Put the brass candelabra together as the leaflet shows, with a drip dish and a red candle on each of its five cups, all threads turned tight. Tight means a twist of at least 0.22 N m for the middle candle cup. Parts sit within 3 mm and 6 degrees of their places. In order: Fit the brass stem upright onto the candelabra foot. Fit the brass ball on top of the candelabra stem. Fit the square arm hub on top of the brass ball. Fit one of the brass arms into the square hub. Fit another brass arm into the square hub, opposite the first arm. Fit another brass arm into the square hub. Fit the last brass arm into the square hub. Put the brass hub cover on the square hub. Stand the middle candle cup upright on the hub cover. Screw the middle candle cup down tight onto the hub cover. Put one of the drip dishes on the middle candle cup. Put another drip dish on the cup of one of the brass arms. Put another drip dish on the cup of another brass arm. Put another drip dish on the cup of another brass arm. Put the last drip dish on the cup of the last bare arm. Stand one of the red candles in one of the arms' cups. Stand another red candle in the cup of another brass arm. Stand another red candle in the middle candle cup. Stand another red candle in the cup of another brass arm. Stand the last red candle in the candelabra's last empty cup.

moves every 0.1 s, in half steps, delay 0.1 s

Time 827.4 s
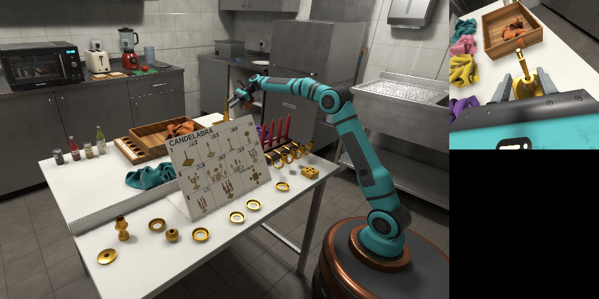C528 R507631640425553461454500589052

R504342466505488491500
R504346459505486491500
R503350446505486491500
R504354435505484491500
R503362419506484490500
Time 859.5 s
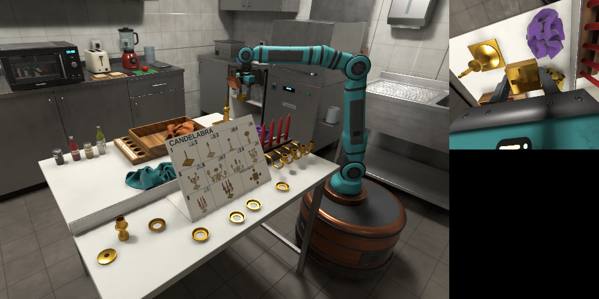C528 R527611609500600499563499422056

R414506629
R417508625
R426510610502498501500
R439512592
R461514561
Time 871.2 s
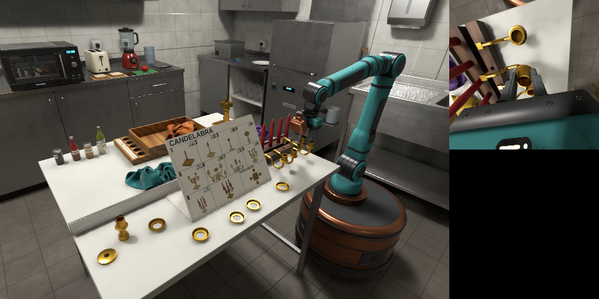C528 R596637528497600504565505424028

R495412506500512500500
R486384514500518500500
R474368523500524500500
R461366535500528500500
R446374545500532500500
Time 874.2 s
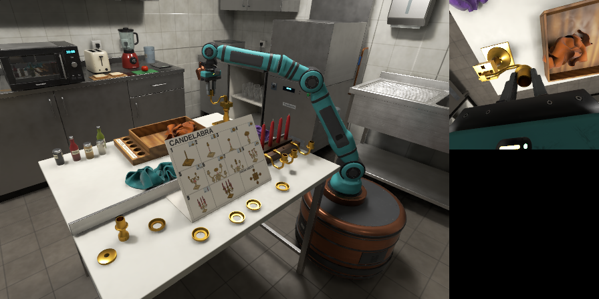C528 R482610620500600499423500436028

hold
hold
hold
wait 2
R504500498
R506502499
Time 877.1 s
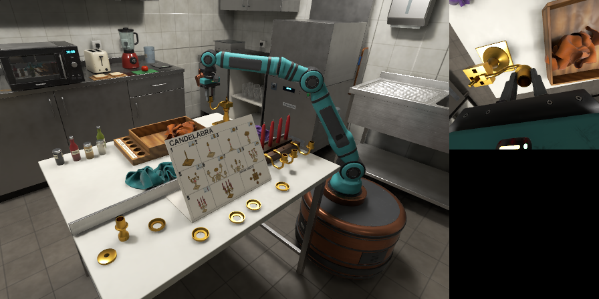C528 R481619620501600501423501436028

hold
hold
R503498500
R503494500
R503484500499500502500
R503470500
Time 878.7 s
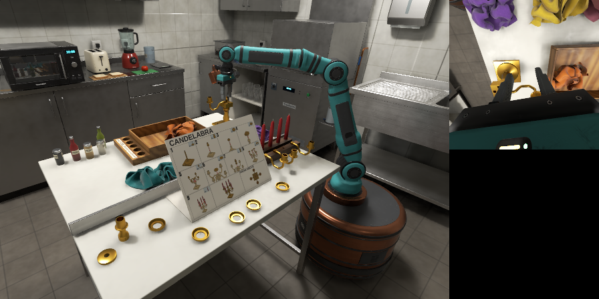C528 R507611604500600501438501421046

R633496418502452499500
R633496419500450500500
R634496419499446498500
R635496419499446498500
R634498419502444499500
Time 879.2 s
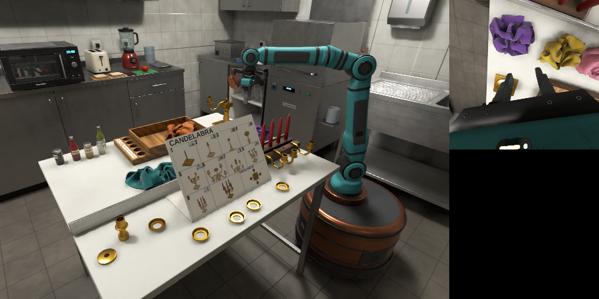C528 R535610587500600502470502405046

R633498418502444500500
R633502418500444500500
R633504418500446500500
R634510419500448500500
R633514419500448500500
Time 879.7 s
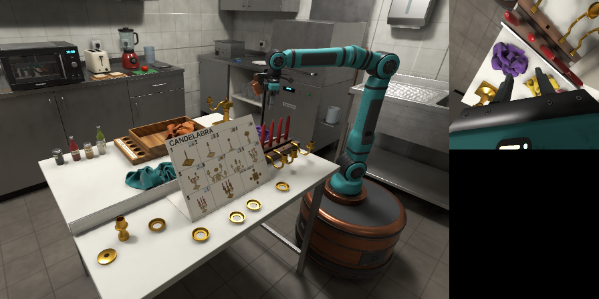C528 R563611569499600504510504401046

R631520418500450500500
R629526418500452500500
R627536419500456500500
R623550424500458500500
R615566428498462499500
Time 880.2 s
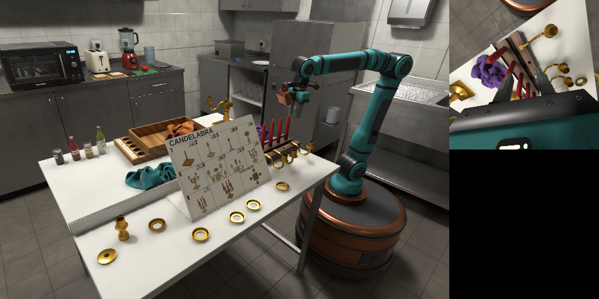C528 R590616552497600505545505411046

R599582437498468499500
R574590453498476499500
R548588468498482499500
R526570483
R512548492498494499500
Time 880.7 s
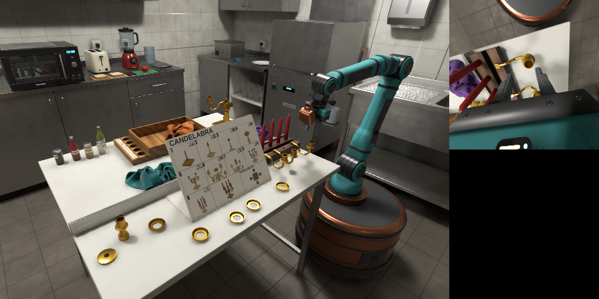C528 R609633540496600504564506424046

hold
R501508498
hold
hold
hold
R501510499
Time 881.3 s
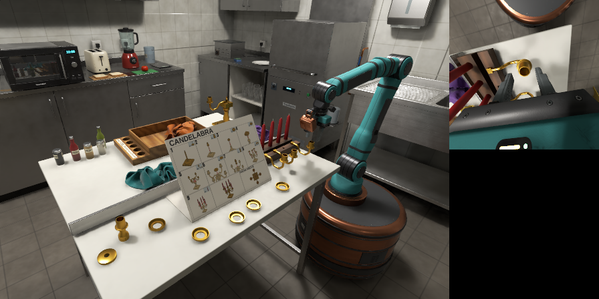C528 R610639539497600503566505425046

R500522500501502501500
R500536500
R500542500
R500540500
R500534500
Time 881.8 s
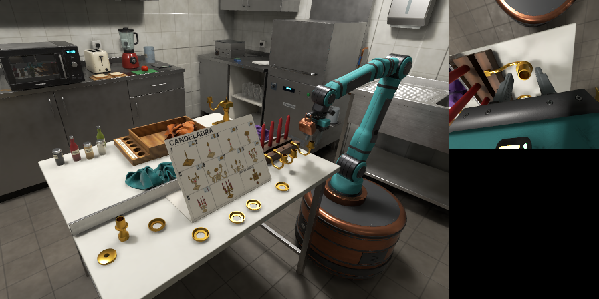C528 R610645539496600504566506425046

hold
R503510500
hold
hold
R501498498500500500460
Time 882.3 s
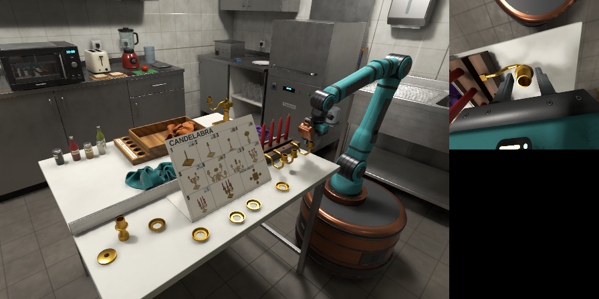C528 R610649539496600504566506425046

R500498500500500500460
R500498500500500500462
hold
R503496500
R503486500
R503474500
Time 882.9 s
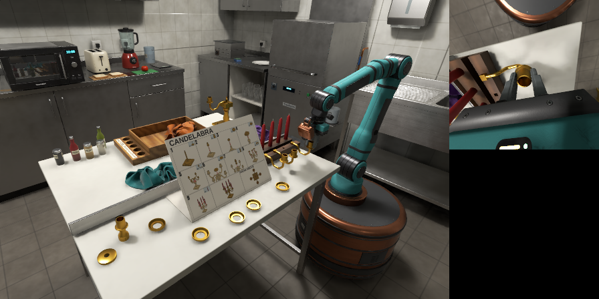C528 R610649539497600504566505425028

R503456500
R501446498
R501446498
R501454498
R503472500
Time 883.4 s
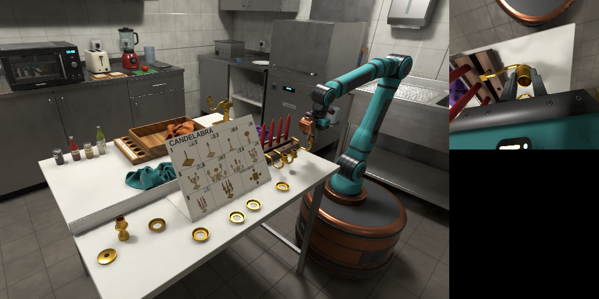C528 R610641539496600504566505425028

hold
hold
hold
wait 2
R500486500
R500470500500498500500
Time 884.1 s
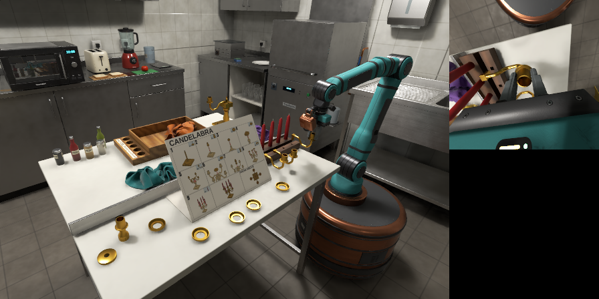C528 R610638539496600504566505425028

R500440503500492500500
R499414507500488500500
R491386516500482500500
R483370527500478500500
R472366543500472500500
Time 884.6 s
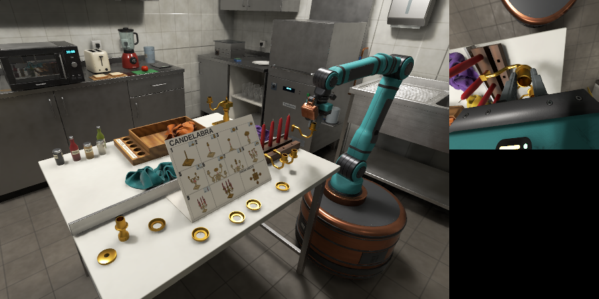C528 R609622541496600503571505430028

R462372558500468500500
R451388575500464500500
R441404590502462499500
R432424605502460499500
R426442615502456499500
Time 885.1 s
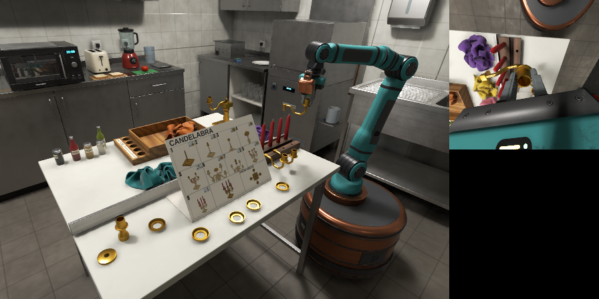C528 R599598556496600501586504450028

R421460623502454499500
R419474626502452499500
R418490628502452499500
R417502627502450499500
R416512630502450500500
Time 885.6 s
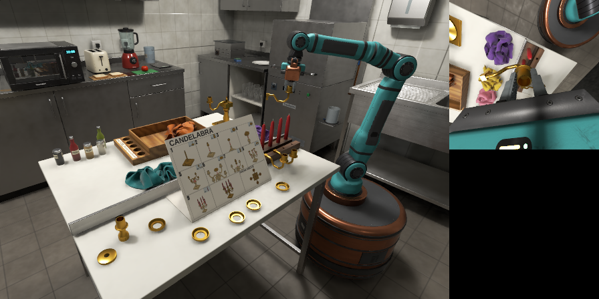C528 R582591581497600499598502482028

R416518630502450500500
R417522628502452498500
R418526628502452498500
R417528626502452498500
R417530628502454500500
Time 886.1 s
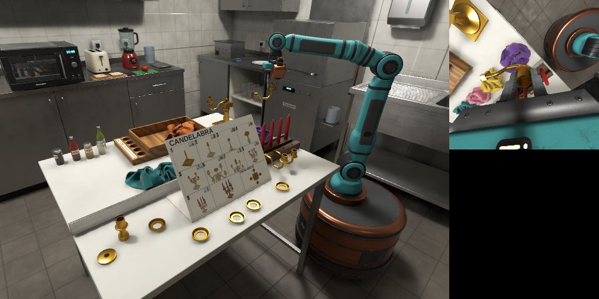C528 R564596608499600499598501518028

R417530627502456500500
R419530629502458501500
R418530628503460499500
R419532628503464499500
R418534627503468499500
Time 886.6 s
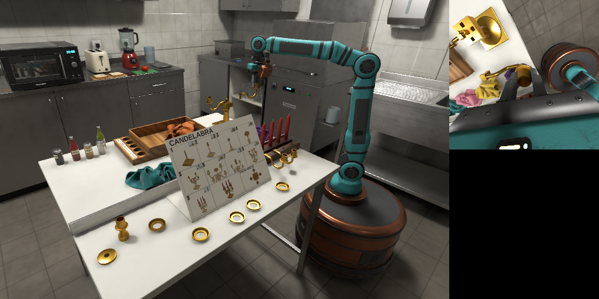C528 R546602635500600499588500547028

R421534623502472501500
R429534609502478501500
R443532589502484501500
R463530560502490501500
R480526532
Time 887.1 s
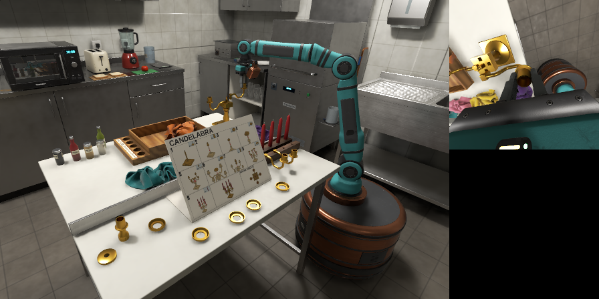C528 R531609658501600499578500562028

R493516512
R499506504500498500500
hold
hold
hold
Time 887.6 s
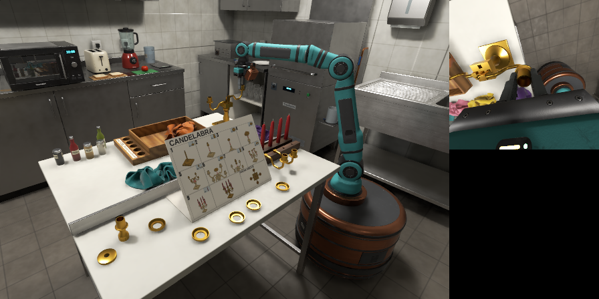C528 R529612660501600500577499564028

hold
R501498498
R500500497503500500500
R500504497
R501506498
R503508500
R503510500
